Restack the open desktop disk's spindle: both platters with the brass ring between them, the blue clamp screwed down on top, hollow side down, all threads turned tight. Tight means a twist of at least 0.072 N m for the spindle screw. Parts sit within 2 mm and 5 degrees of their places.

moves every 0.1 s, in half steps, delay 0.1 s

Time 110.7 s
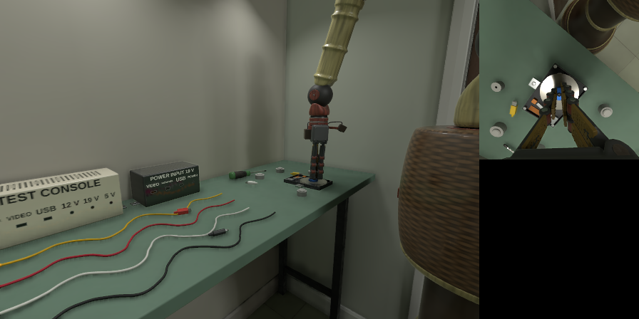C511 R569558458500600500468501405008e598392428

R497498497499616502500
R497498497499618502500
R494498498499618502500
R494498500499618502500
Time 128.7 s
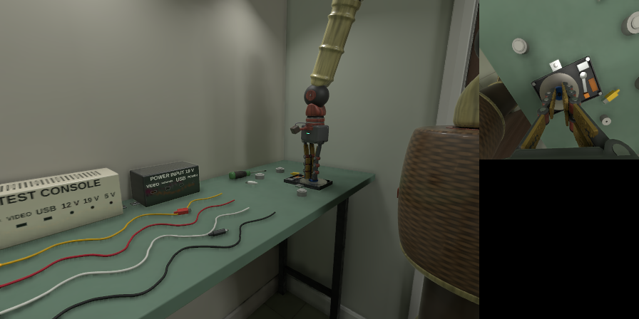C511 R566558457500600500444500583013e597393428

R508498496500388500500
R510498497500388500500
R509498499502388501500
R509498499502388501500
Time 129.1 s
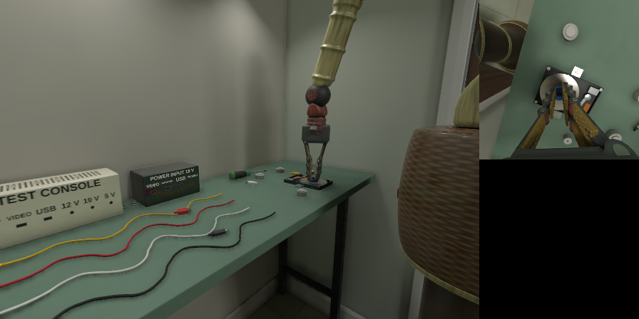C511 R567558457500600500401500515013e597393428

R508498501501388498500
R508498503501388498500
R507498505500390500500
R508498503500390500500
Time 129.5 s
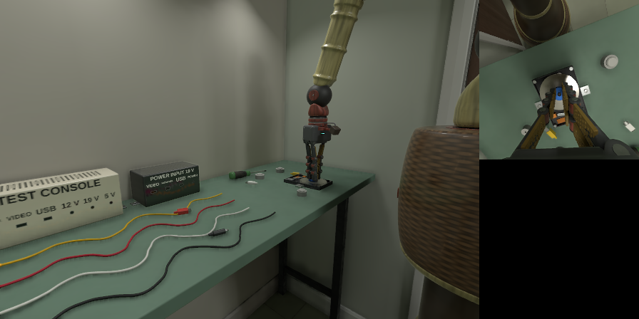C511 R569558457500600500422500437013e598393428

R507498505500388500500
R504498506502388501500
R504498506502388501500
R502498505501388498500
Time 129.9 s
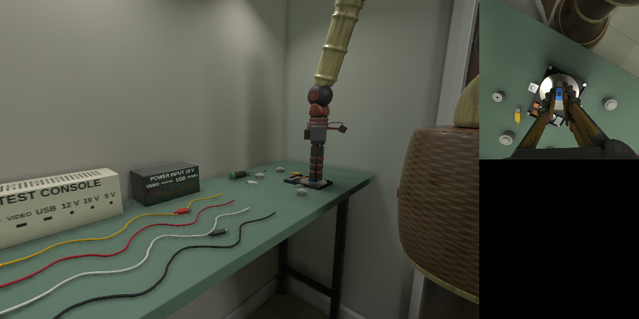C511 R569558458500600500493500400013e599393429

R502498507501388498500
R500498506500388500500
R501498504500388500500
R499498504502388501500
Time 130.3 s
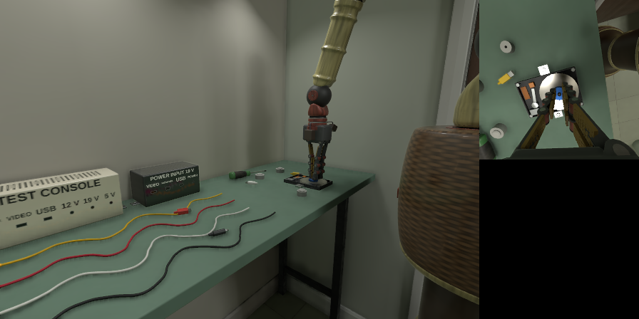C511 R569558459500600499569499427013e598393430

R497498501502388501500
R497498501502388501500
R496498501500388500500
R496500499500392500494
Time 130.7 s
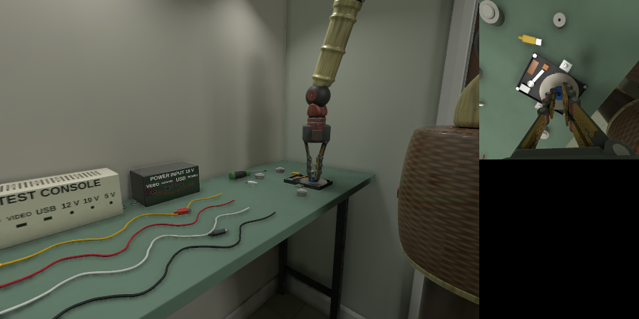C511 R568558460500600500600500502013e598393430

R498500499502410501500
R501498498502432501500
R501498498500462500500
R500500500500486500500
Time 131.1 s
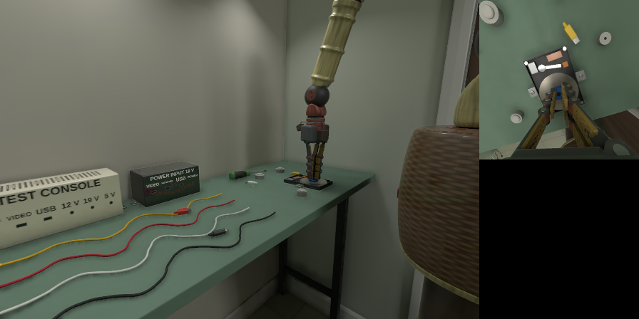C511 R567558459500600500586500551008e597393429

R502498501
hold
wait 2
R504498501500526500500
R506498502500554500500
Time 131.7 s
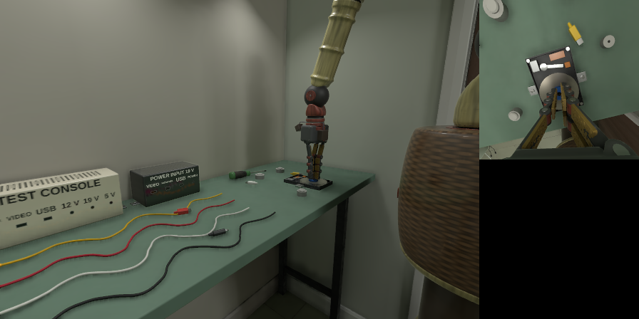C511 R567558459500600500587500550008e597393429

R506498500499582502500
R508498501499602502500
R509498499500610500500
R509498499500612500500
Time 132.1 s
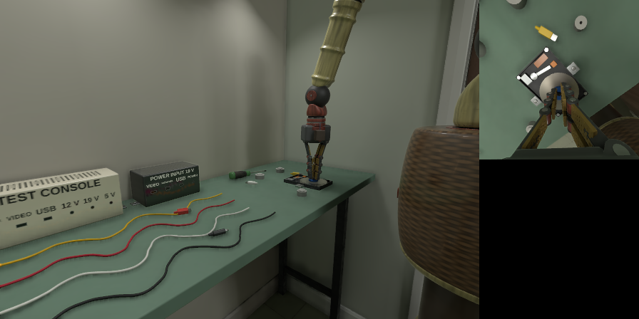C511 R568559460500600500599500488008e598393429

R510498497500612500500
R510498495500612500500
R508498495498612499500
R506498494497612501500
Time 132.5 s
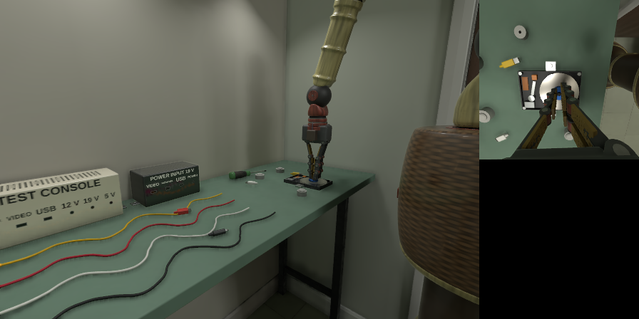C511 R569559459500600501559500419008e598393429

R506498494499612502500
R505498491500610500500
R503498492498610499500
R503498492497612501500
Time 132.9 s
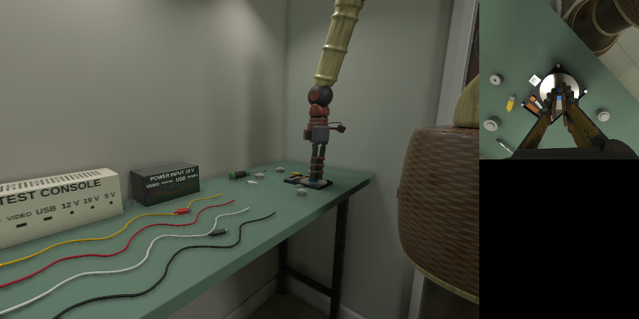C511 R569559458500600501480501402008e598393428

R501498492497612501500
R501498492498612499500
R500498494498612499500
R498498493497612501500
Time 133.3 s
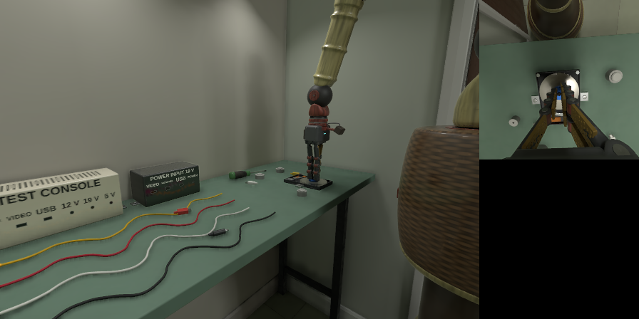C511 R568559457500600501414501448008e598393428

R498498495499612502500
R497498497499610502500
R497498497497610501500
R498498499497612501500
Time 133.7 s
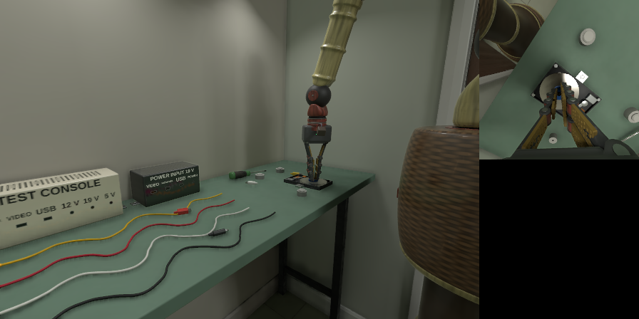C511 R567559457500600501404500527008e597393428

R497498501499612502500
R497498501499612502500
R499498502499612502500
R501498503499612502500
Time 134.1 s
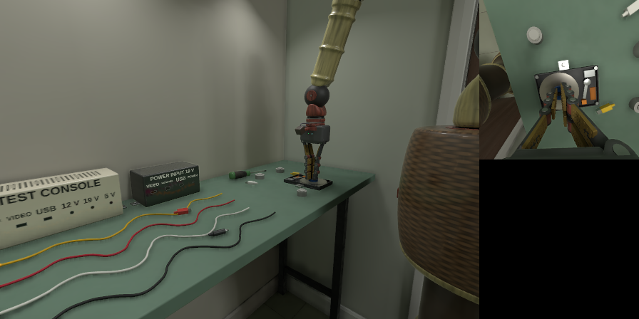C511 R566559458500600500455500589008e597393428

R501498503499612502500
R503498503499608502506
R503498503500590500500
R504498501500568500500
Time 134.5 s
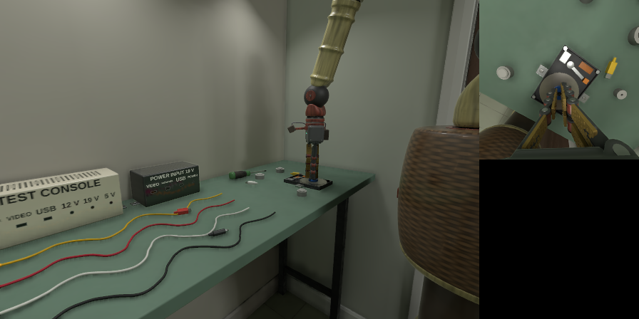C511 R566559459500600500533500594008e597393429

R502498501500538500500
R503498499500514500500
hold
hold
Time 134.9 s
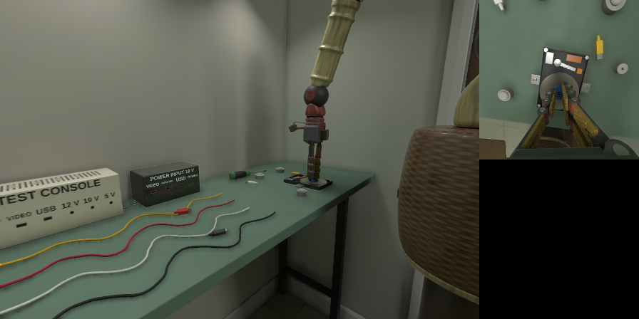C511 R566558459500600500555500584013e597393429

hold
hold
R501498498500472500500
R501496498500444500500
R501496496500416500500
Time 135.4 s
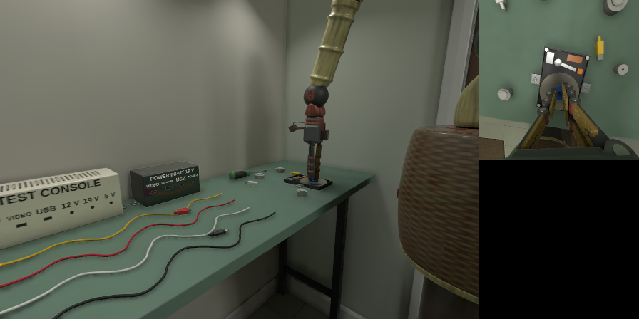C511 R566558459501600500543500590014e597393429

R502496494500396500500
R503496492500386500500
R504496495500384500500
R504496495500386500500
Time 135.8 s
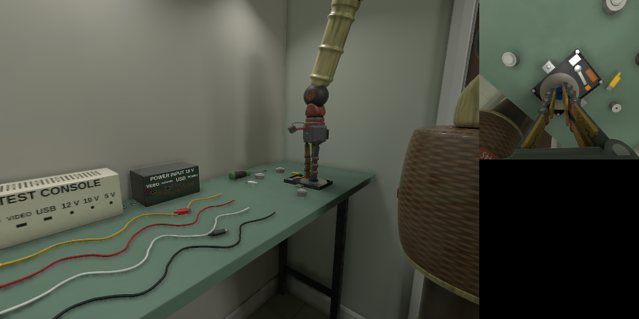C511 R566558457501600500469500595014e596393428

R506498496500386500500
R508498496500386500500
R508496496500384500500
R509496499500384500500
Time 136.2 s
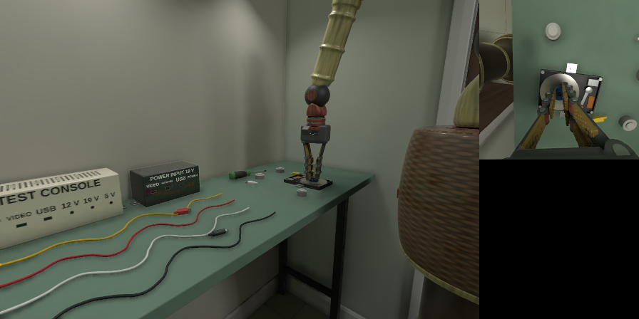C511 R567558456500600500408500540014e597392428

R508498501500386500500
R508498501500386500500
R508498501500386500500
R508498503500384500500
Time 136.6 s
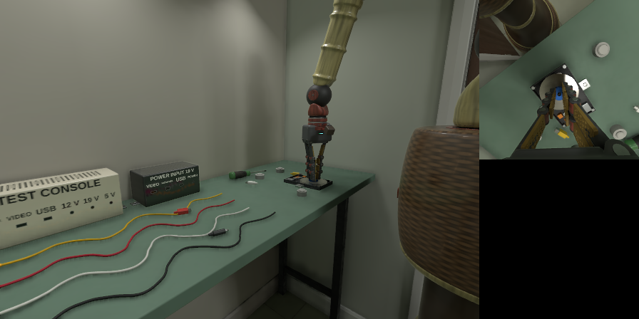C511 R568558457500600500410500457014e598392428

R508498503500384500500
R507496505502386501500
R506496506502386501500
R504498506501384498500
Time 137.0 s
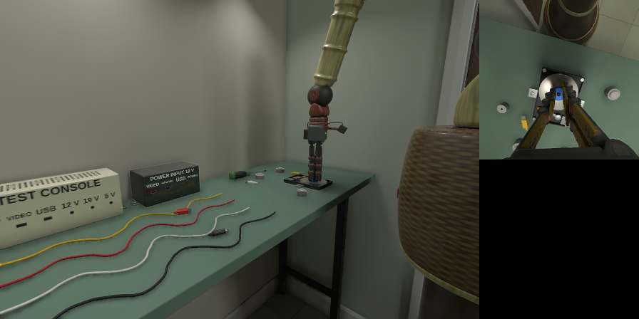C511 R569558458499600500472500404014e598392429

R502498505501384498500
R500500506502386501500
R500500506502390501500
R501500504500406500500
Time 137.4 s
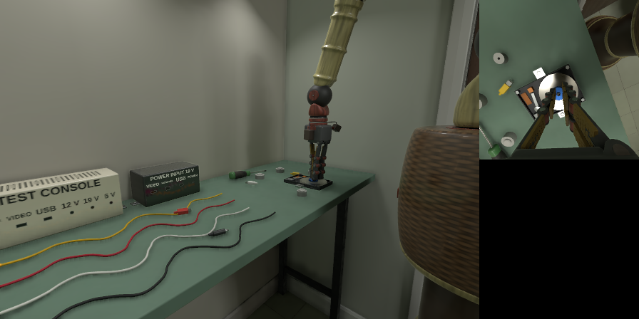C511 R569558459500600500553500415014e598393429

R499500504500428500493
R499500502502460501500
hold
hold
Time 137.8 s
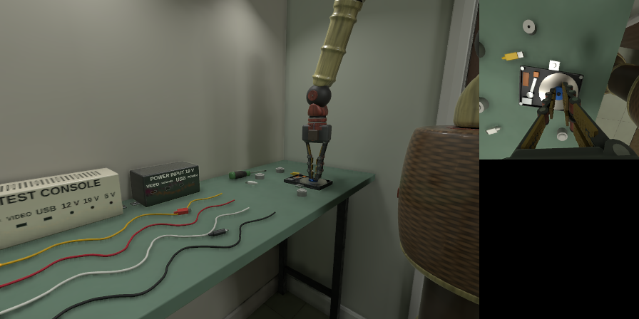C511 R569558459500600500584500446014e598393430

hold
hold
hold
R503500499500502500497
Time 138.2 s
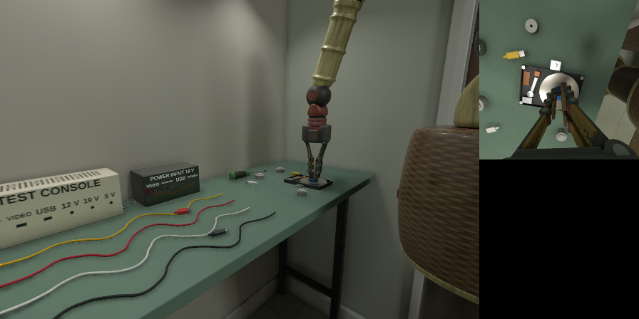C511 R568559460500600500584500446008e598393430

hold
hold
R505500498500526500500
R506500496500556500500
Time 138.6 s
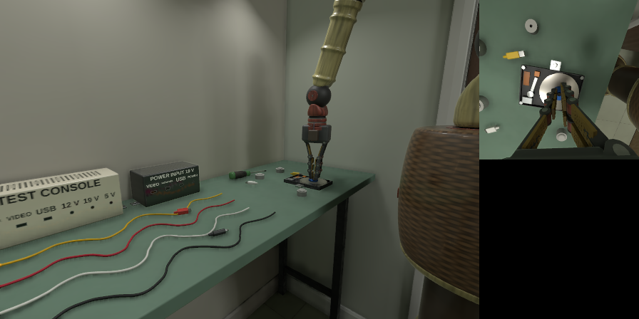C511 R568559459500600500583500445007e598393430

R506500494500586500500
R506500494499606502500
R505500491497614501500
R505500491497618501500
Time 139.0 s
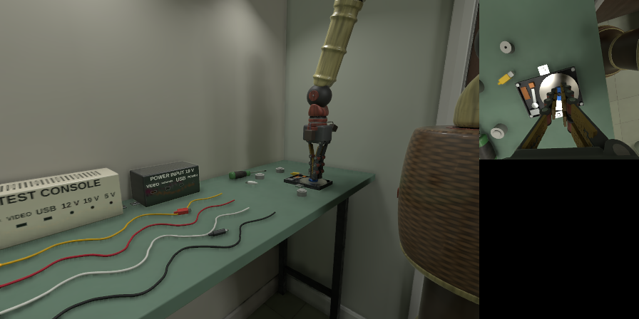C511 R569559459500600501533501406007e598393429

R503500492498618499500
R503498492500616500500
R501498492499616502500
R500498494499618502500
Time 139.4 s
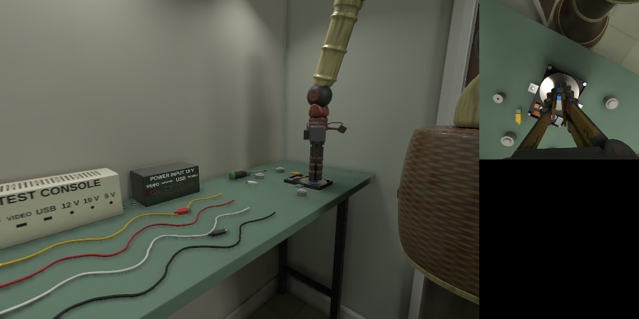C511 R569559457500600501451501413007e598392428

R498498493497616501500
R498498495497614501500
R497498497499616502500
R496500499499612502500
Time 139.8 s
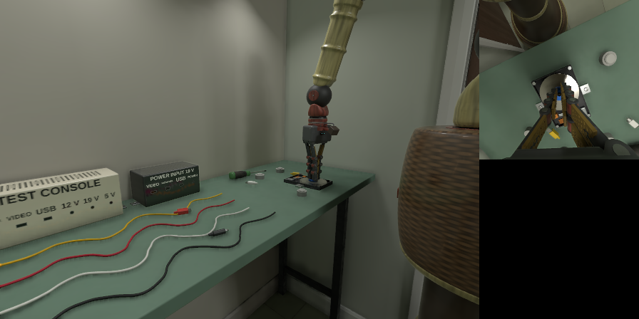C511 R568559456500600500402500480007e597393428

R498500499499584502500
R500500500499556502500
R502500501500542500500
R502500501500538500500
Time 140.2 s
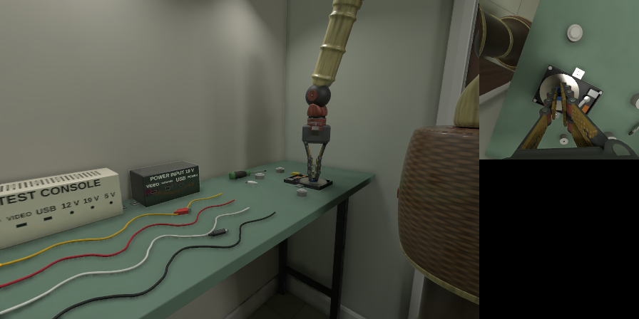C511 R567559457500600500406500535007e597393428

R502500501499538502500
R502498501499538502500
R502498501500538500500
R502498501500538500500
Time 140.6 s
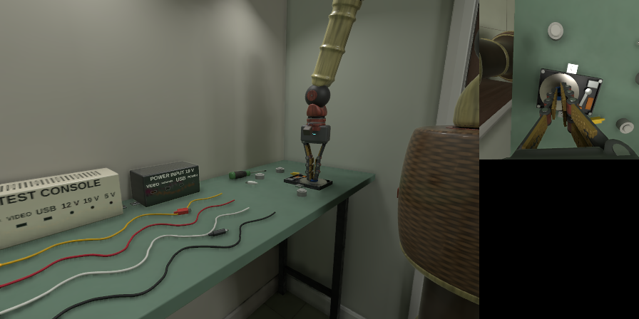C511 R567559457500600500420500560007e597393428

R502498501500538500500
R502500501499538502500
R502500501499540502500
R502500501500544500500
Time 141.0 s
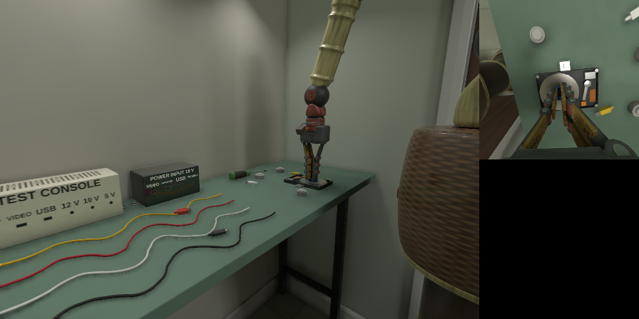C511 R566559457500600500440500580008e597393428

R501500503500570500500
R503500503499594502500
R503500503499582502500
R504500501500556500500
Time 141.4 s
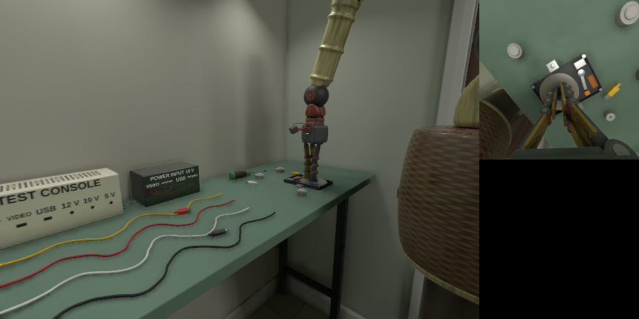C511 R566559458500600500489500599007e597393429

R504500501500542500500
R502500501500538500500
R502500501499538502500
R502498501499540502500
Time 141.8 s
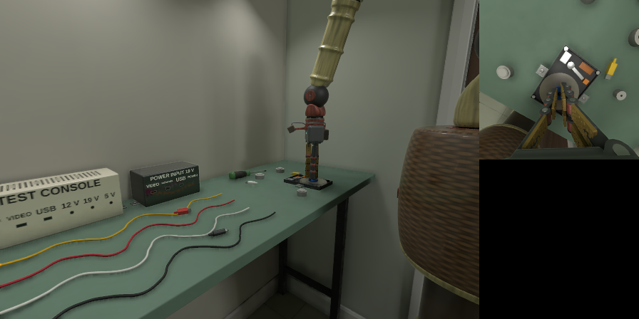C511 R566559459500600500521500598007e597393429

R504498501500548500500
R504498501500554500500
R502498501500536500500
R503500499500514500500
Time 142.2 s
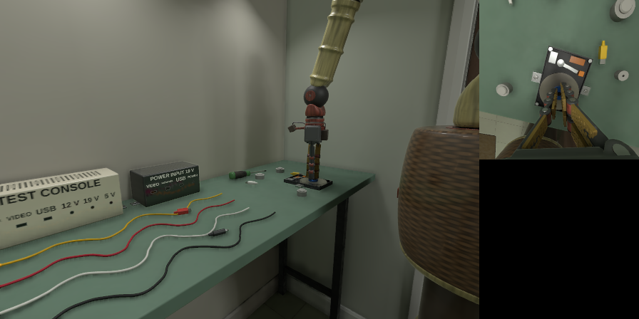C511 R566559459500600500553500585007e597393429

hold
hold
R503498499500500500500
hold
hold
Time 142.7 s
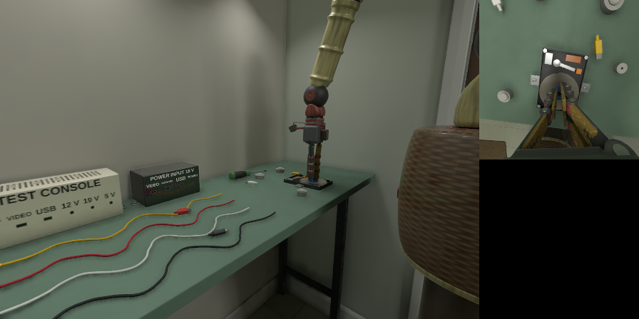C511 R566559459501600500555499583007e597393429

hold
hold
hold
hold
hold
R503496499500500500513
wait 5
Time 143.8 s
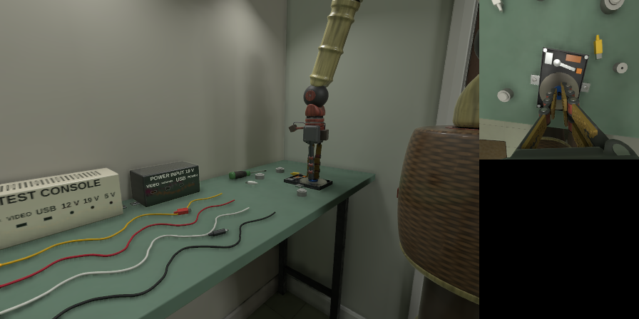C511 R566558459501600500555499583015e597393429

R502498501
hold
hold
R502492501
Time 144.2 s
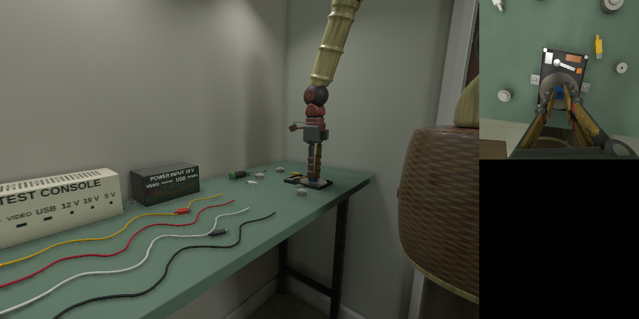C511 R566558459501600500555499583020e597393429

R502484501499498502500
R503470499499492502500
R503458499500484500540
R503454499500468500540
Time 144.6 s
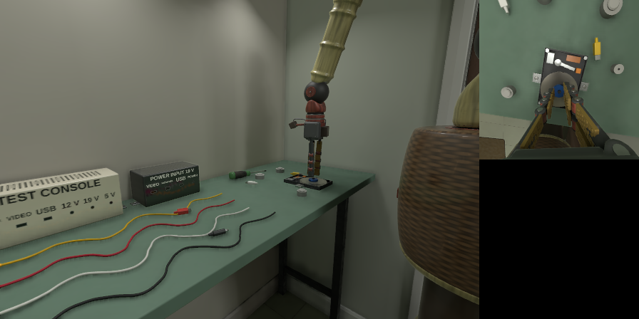C511 R566553459500600500550500587020e599389427

R502458501500448500540
R502462501500434500540
R502460501500430500540
R503462499500434500540
